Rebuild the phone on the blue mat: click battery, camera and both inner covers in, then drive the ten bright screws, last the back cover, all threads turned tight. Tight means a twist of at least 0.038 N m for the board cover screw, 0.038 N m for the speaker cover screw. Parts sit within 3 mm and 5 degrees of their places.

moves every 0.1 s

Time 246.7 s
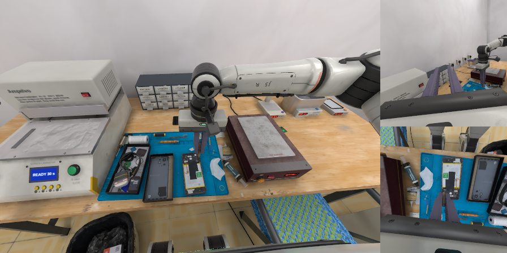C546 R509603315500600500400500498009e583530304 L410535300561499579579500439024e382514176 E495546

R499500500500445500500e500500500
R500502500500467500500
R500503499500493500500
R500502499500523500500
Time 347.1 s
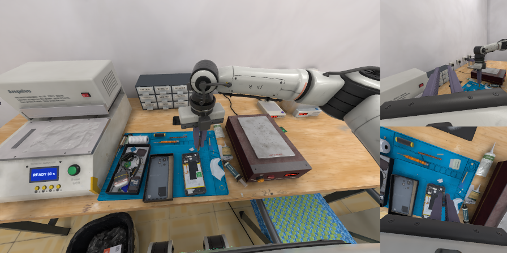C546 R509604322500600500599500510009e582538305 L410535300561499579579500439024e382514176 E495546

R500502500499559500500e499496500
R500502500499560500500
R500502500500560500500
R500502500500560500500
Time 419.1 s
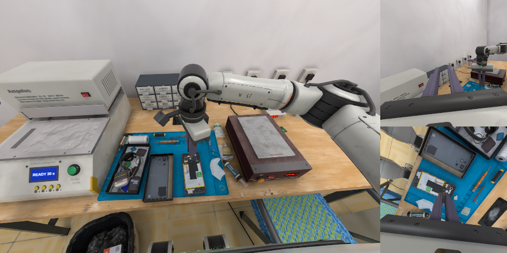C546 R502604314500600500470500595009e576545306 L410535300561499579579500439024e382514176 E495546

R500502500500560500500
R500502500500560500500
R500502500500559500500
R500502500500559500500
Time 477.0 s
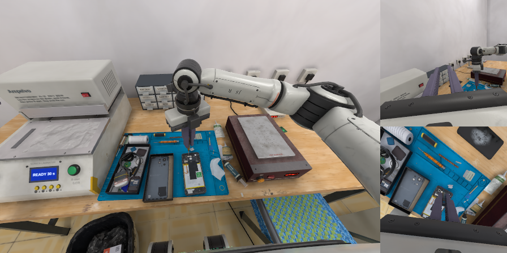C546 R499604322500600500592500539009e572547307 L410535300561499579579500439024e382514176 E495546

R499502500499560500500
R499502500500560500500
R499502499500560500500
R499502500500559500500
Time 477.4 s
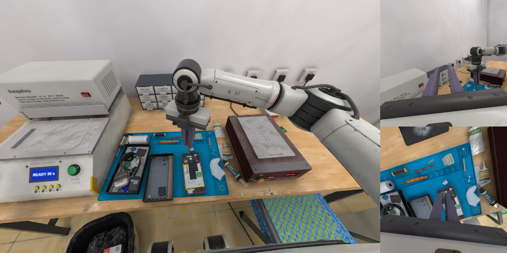C546 R499604322500600500588500452009e571549307 L410535300561499579579500439024e382514176 E495546

R499502500500559500500e502497500
R500502500500560500500
R500502500500556501500
R500502500500535500500
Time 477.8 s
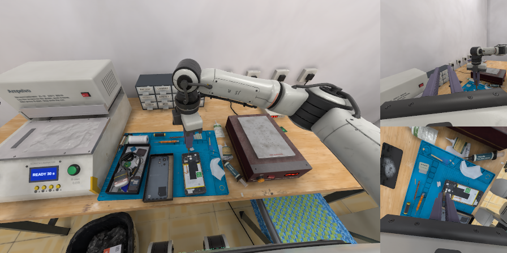C546 R499604322500600500520501402009e572548307 L410535300561499579579500439024e382514176 E495546

R499502500500513500500
hold
hold
R499500500
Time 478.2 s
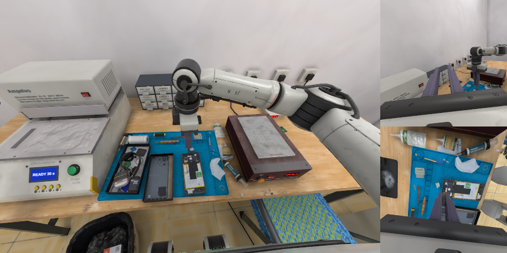C546 R499604322500600501510500400009e571548307 L410535300561499579579500439024e382514176 E495546

R499499500500496500500
R499498500500476500500
R500499500500454500500
R501500500500444500500
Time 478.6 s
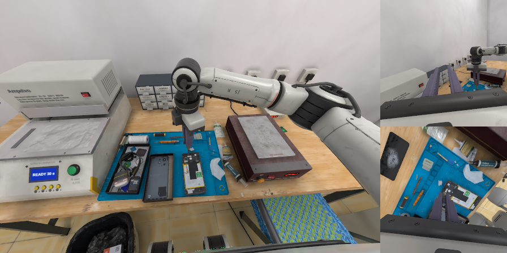C546 R499603322500600500554500416009e571547307 L410535300561499579579500439024e382514176 E495546

R501500500500442500500
R500499500500442500500
R500500500500441500500
R500500500500441500500
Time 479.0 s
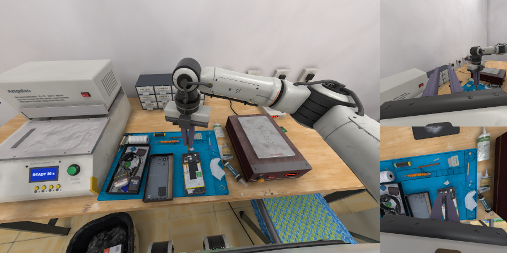C546 R499603322500600500599500489009e572546307 L410535300561499579579500439024e382514176 E495546

R501500500500442500500
R501500500500442500500
R500500500500442500500
R500500500500442500500
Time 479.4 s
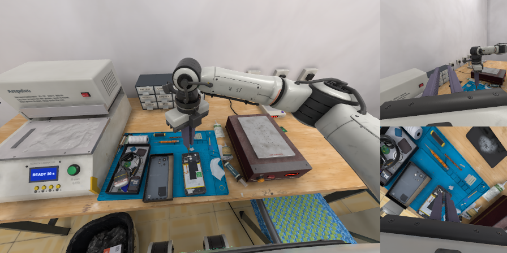C546 R499603322500600500579500562009e572545307 L410535300561499579579500439024e382514176 E495546

R500500501500441500500
R501500501500441500500
R501500500500442500500
R500500500500442500500
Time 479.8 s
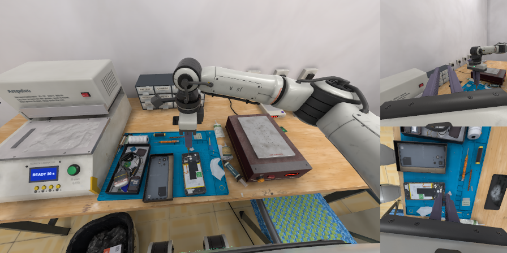C546 R499603323500600500490500600009e572544307 L410535300561499579579500439024e382514176 E495546

R500500501500441500500
R500500501500441500500
R500500500500442500500
R499500500500442499500
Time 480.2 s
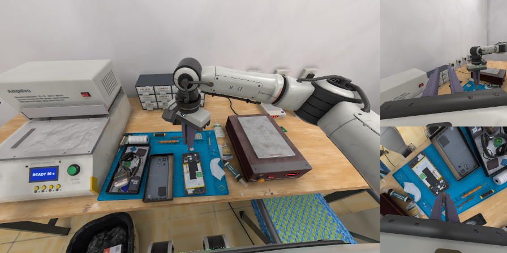C546 R499603323500600500416500555009e572543307 L410535300561499579579500439024e382514176 E495546

R499500500500442499500
R499500500500442500500
R500500500500445500500
R500502500500466500500
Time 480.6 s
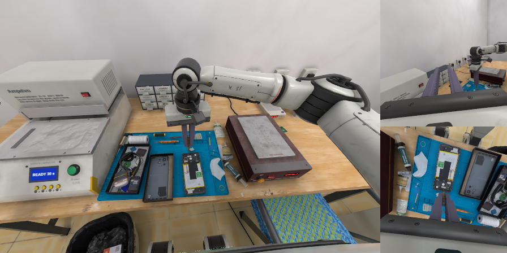C546 R499603323500600500402500482009e572543307 L410535300561499579579500439024e382514176 E495546

R500503499500493500500
R501502499500523500500
R501502500500546500500
R501502500500557500500
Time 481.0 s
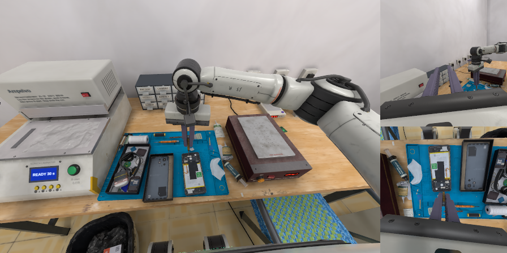C546 R499604323500600500402500518009e572543307 L410535300561499579579500439024e382514176 E495546

R501502500500560500500
R501502500500560500500
R501502500500560500500
R500502500500560500500
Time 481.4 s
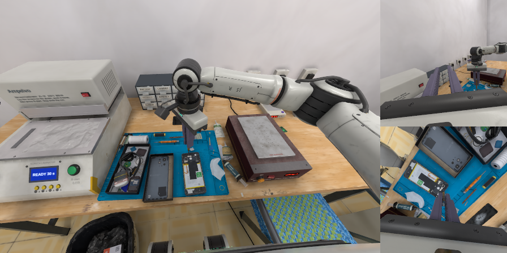C546 R499604323500600500443500582009e572544307 L410535300561499579579500439024e382514176 E495546

R500502499500560500500
R500502499500559500500
R500502499500559500500
R500502499500560501500
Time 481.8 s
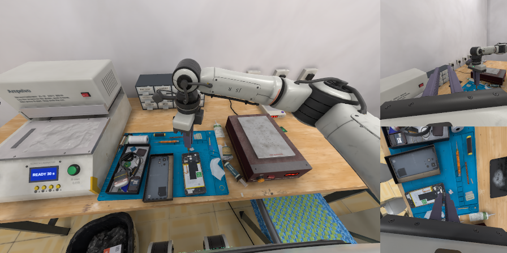C546 R499604322500600500539500592009e572545307 L410535300561499579579500439024e382514176 E495546

R500502499500560501500
R500502499499560500500
R499502500499560500500
R499502499500559500500
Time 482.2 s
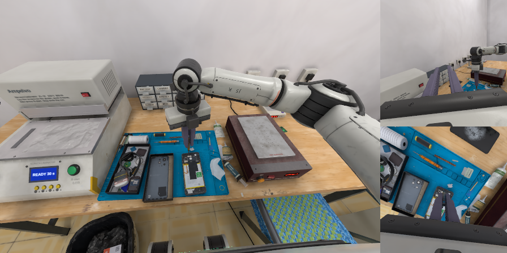C546 R499604322500600500596500528009e572546307 L410535300561499579579500439024e382514176 E495546

R499502499500559500500
R499502499500560500500
R499502500500560500500
R499502500500560500500
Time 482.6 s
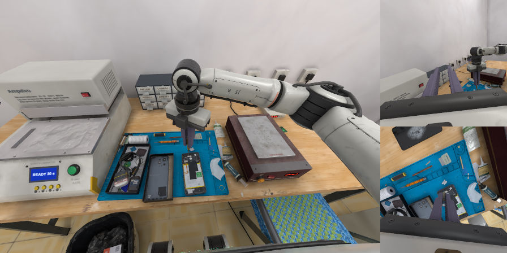C546 R499604322500600500582500443009e572547307 L410535300561499579579500439024e382514176 E495546

R500502500500560501500
R500502500500559501500
R500502500499555500500
R500502500499535500500
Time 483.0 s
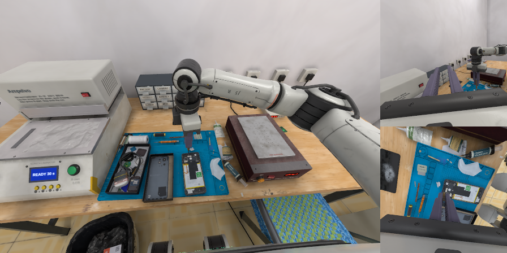C546 R499604323500600500515500401009e572548307 L410535300561499579579500439024e382514176 E495546

R500502499500513500500
hold
hold
R500500500
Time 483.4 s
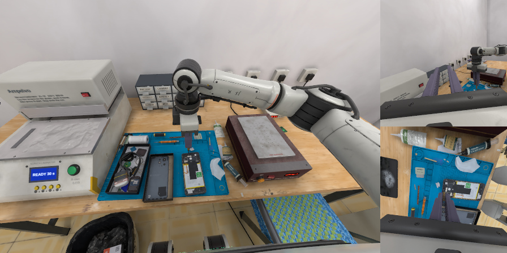C546 R499604322500600501510501400009e572548307 L410535300561499579579500439024e382514176 E495546

R500499500499497500500
R500498500499476500500
R500499500500454500500
R500500500501444500500
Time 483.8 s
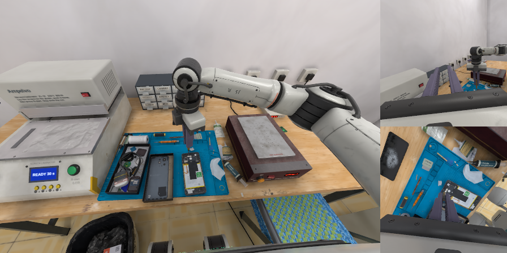C546 R499603322500600500554500416009e572548307 L410535300561499579579500439024e382514176 E495546

R500500500500442500500
R500500500500441500500
R500500500500441500500
R501500500500442500500
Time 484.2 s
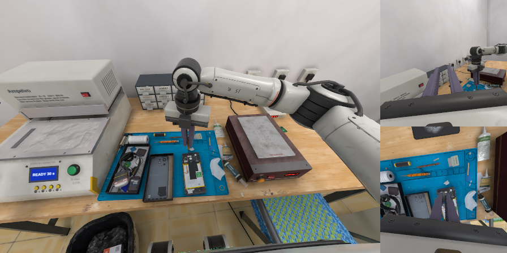C546 R499603322500600500599500489009e572546307 L410535300561499579579500439024e382514176 E495546

R501500500500442500500
R501500500500442500500
R500500500500441500500
R500500500500441501500
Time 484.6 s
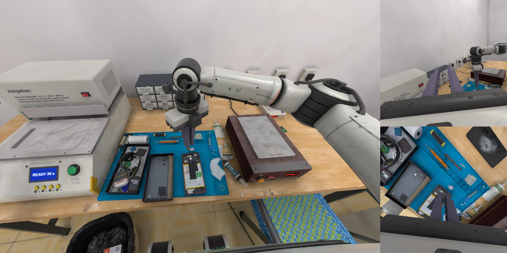C546 R499603322500600500571500571009e572545307 L410535300561499579579500439024e382514176 E495546

R500500501500442501500
R500500501500442500500
R500500500500442500500
R500500500500442500500
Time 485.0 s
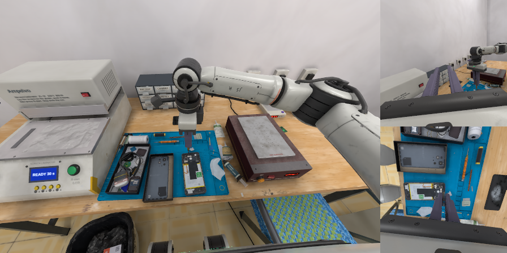C546 R499603323500600500501500600009e572544307 L410535300561499579579500439024e382514176 E495546

R501500501500441500500
R500500501500441500500
R500500500500442500500
R499500500500442500500
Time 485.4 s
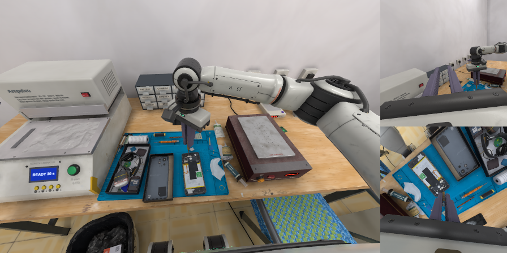C546 R499603323500600500416500555009e572544307 L410535300561499579579500439024e382514176 E495546

R499500500500441500500
R500500500500441500500
R500500500500446500500
R500502500500467500500
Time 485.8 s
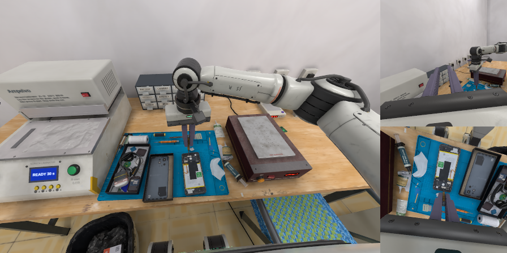C546 R499603323500600500403500477009e572543307 L410535300561499579579500439024e382514176 E495546

R500503499500492500500
R501503499500523500500
R501503499500547500500
R501503500500557500500
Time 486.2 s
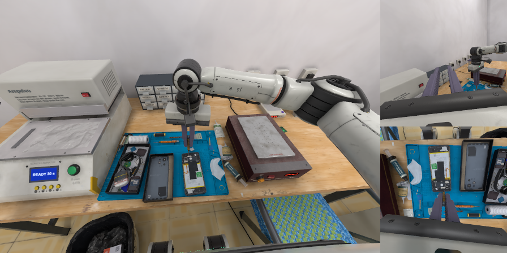C546 R499604323500600500402500519009e572543307 L410535300561499579579500439024e382514176 E495546

R501503500500559500500
R501503500500560500500
R501503499499560500500
R501503499499560500500
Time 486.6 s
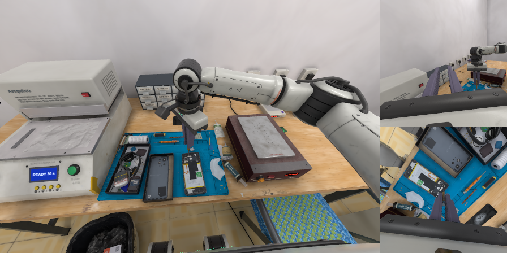C546 R499604323500600500452500588009e572544307 L410535300561499579579500439024e382514176 E495546

R500503499500560500500
R500503499500560500500
R500503499500560500500
R501503500499560500500
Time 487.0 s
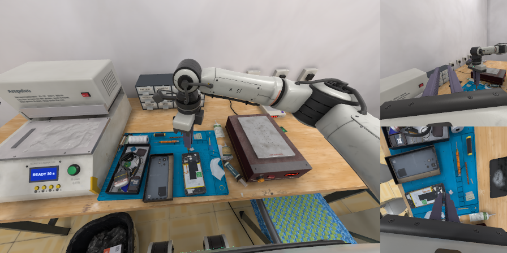C546 R499604322500600500539500592009e572545307 L410535300561499579579500439024e382514176 E495546

R501503500499560500500
R500503499500560500500
R500502499500559499500
R500502499499559500500
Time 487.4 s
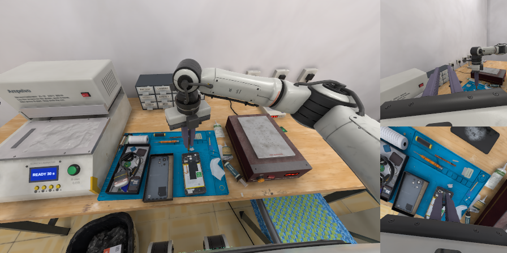C546 R499604322500600500592500539009e572546307 L410535300561499579579500439024e382514176 E495546

R500503500500560500500
R500502500500560500500
R500502499499560500500
R500503499499560500500
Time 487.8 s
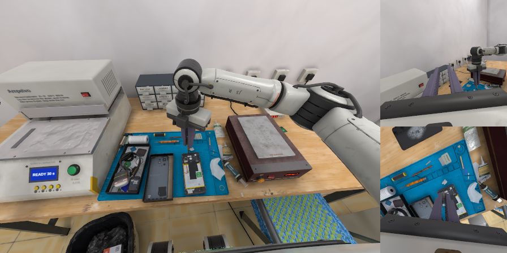C546 R499604322499600500588501452009e572547307 L410535300561499579579500439024e382514176 E495546

R500503500500559499500
R500502500500559499500
R500502500499556500500
R500503500499535500500
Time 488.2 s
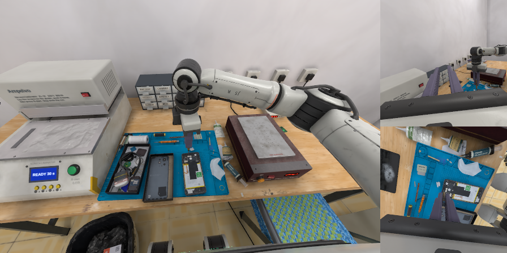C546 R499604322500600500521500402009e571549307 L410535300561499579579500439024e382514176 E495546

R500503500500513500500
hold
hold
R500500500500493500500
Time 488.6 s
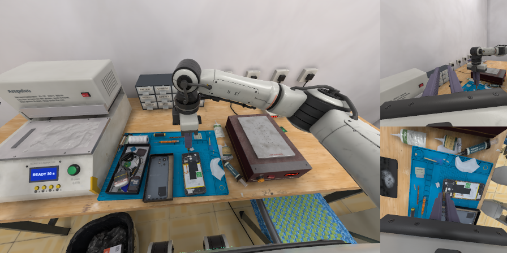C546 R499604322500600500510500400009e571549307 L410535300561499579579500439024e382514176 E495546

R500497500500485500500
R498489500500480500500
R495482501500476500500e495483502
R492486502500464500500e494479502
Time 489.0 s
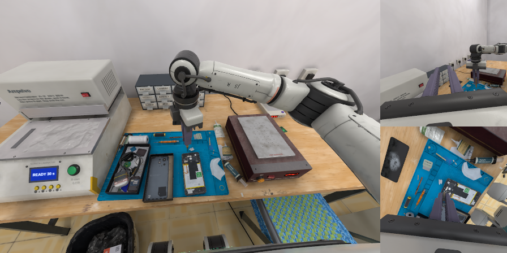C546 R497598323500600500545500411009e570545307 L410535300561499579579500439024e382514176 E495546

R490495503500453500500
R488500503500448500500
R488500502500447500500
R488500503500447500500
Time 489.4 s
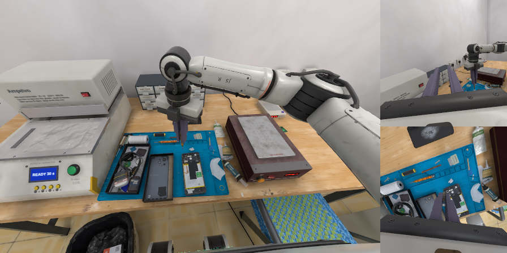C546 R493598324500600500591500460009e565541308 L410535300561499579579500439024e382514176 E495546

R488500503500447500500
R489500503500447501500
R489500504501447501500
R488500504501447501500
